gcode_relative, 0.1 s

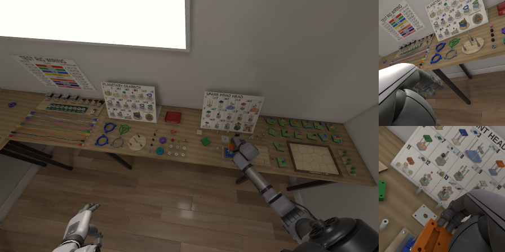R 402 -462 115, 2 0 -100, 85 -53 1, 53, tips 15 12 124, 24 81 125, 5 80 125, -14 80 122, -34 75 110. L 369 320 271, 0 0 -100, -100 0 0, 96, tips 15 12 123, 26 -105 124, 5 -106 125, -16 -106 122, -40 -102 103. Base. Head -28 58. Camera 221 -32 961, 47 -25 -85, -47 -88 0

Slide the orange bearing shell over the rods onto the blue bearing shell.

T1 G91 G1 X0.0 Y-0.1 Z-2.2 A0.0 B0.0 C0.0 S38.6
